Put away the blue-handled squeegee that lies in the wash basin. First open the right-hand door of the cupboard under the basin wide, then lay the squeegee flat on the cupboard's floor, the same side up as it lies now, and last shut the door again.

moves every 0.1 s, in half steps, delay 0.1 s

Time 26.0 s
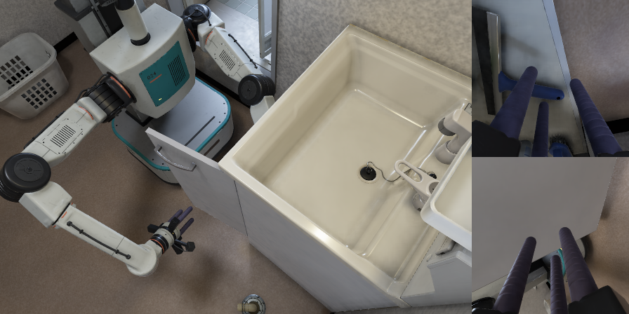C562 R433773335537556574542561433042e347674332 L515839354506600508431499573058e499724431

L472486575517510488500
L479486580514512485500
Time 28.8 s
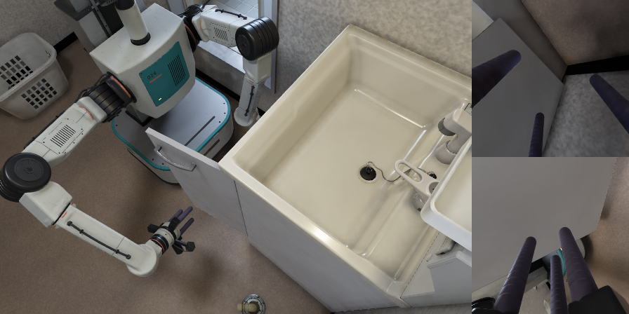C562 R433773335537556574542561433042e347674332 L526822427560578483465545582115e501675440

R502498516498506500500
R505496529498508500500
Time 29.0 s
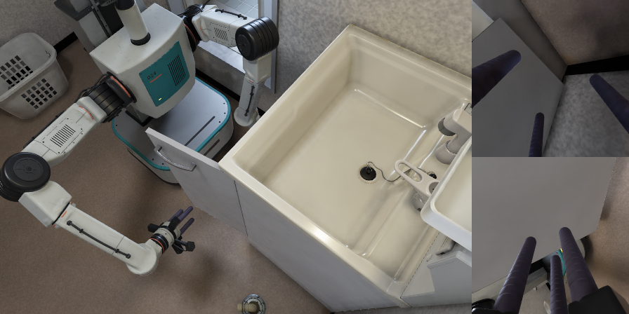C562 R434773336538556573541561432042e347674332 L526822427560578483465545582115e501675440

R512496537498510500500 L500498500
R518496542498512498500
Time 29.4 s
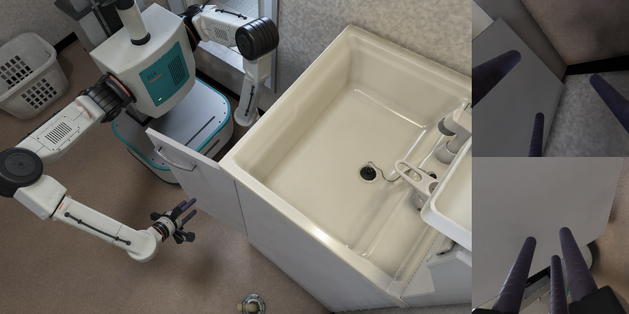C562 R437772344544557569536560428042e343672334 L526822427560578483465545582115e501675440

R534492544496514500500e491492507
R541492547496518498500
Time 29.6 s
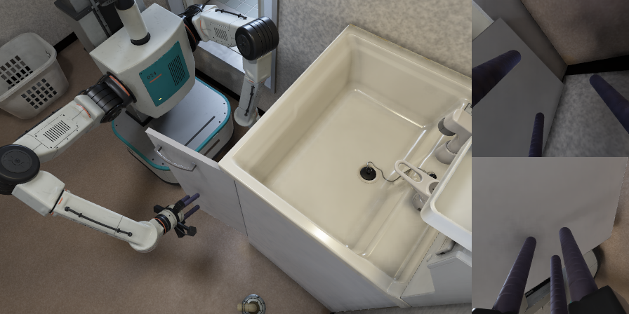C562 R440772349548558566532558425042e342670335 L526822427560578483465545582115e501675440

R554490558496524498500
R565488567496528498500
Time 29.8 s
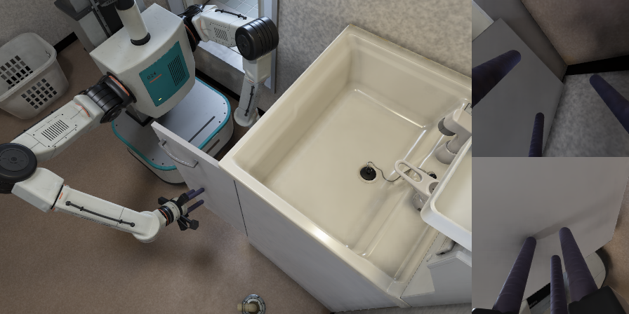C562 R445771354553558561527557423042e340669336 L525822427560578483465545582115e501675440

R570486564496532498500
R571486556494532497500
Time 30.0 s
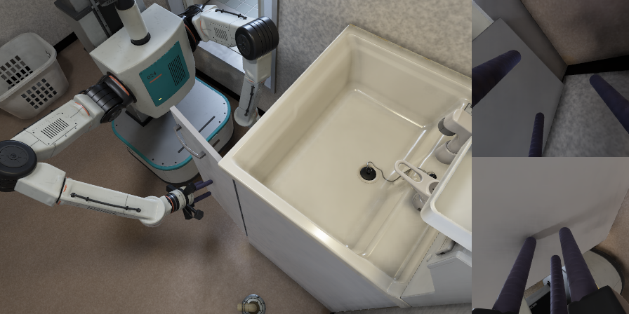C562 R453770362560559554518556419042e341668337 L526822427560578483465545582115e501675440

R574490546494532497500
R576494538496532498500
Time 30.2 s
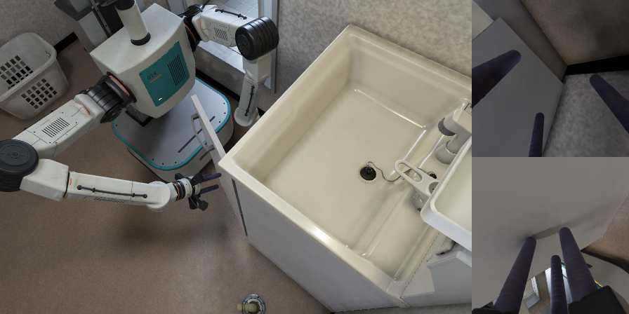C562 R461769367566560545508554416042e343667337 L526822427560578483465545582115e501675440

R577494530496530496500
R574496520496530496500
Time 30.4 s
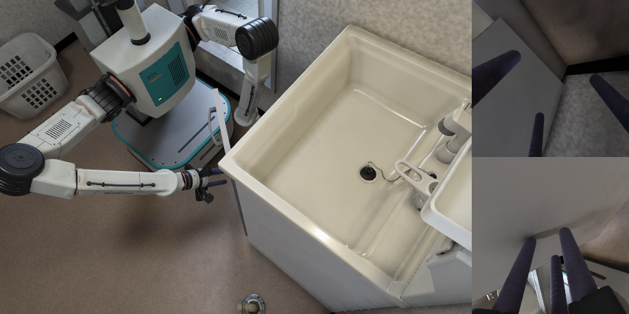C562 R469769371572560536499553415042e347669335 L525822427560578483465545582115e501675440

R573496512496532498500e549546471
R580496502496534496500e567540475
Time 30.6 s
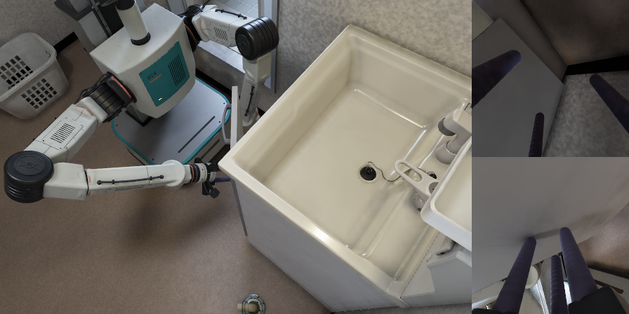C562 R477769373576560527489552415042e352673331 L525822427560578483465545582115e501675440

R589496495496534496500
R584496487496532496500
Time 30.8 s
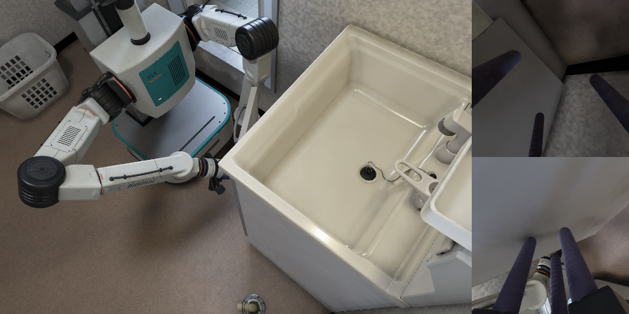C562 R486769373579559516479551417042e359677329 L525822427560578483465545582115e501675440

R570496481496530496500
R552496479496524496500
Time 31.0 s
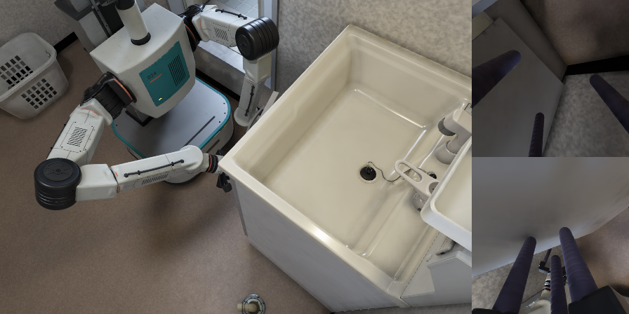C562 R497769371581559504468550420042e373679328 L526822427560578483465545582115e501675440

R538496484496516498500
R526496487498512498500
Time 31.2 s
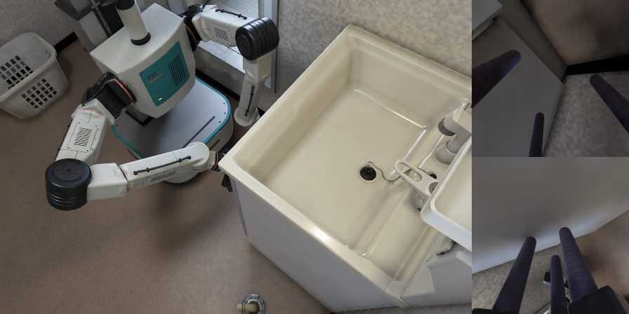C562 R500769369581558499464549421042e375680328 L526822427560578483465545582115e501675440

R517496492498510498500
R509498493
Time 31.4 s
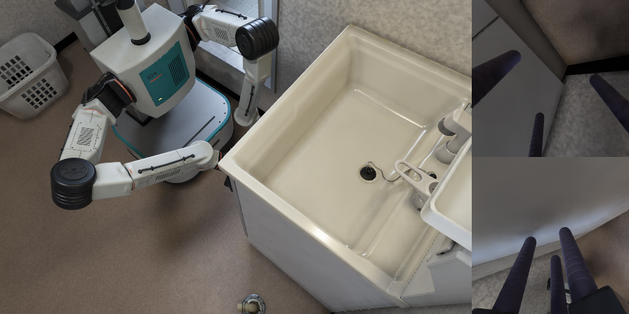C562 R503768368582558496461549422042e379680328 L526822427560578483465545582115e501675440

hold
hold
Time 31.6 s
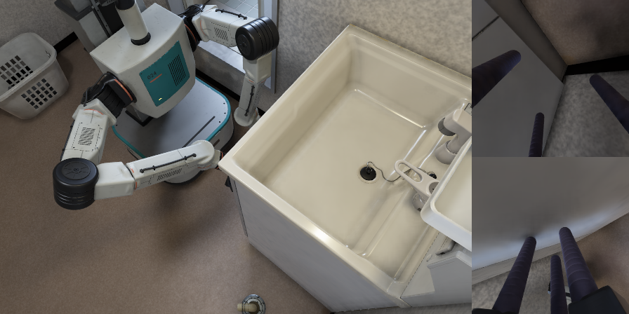C562 R504768367582557494460549423042e380680328 L526822427560578483465545582115e501675440

R500498502
R500498504
R495500512
R486504521500500500512
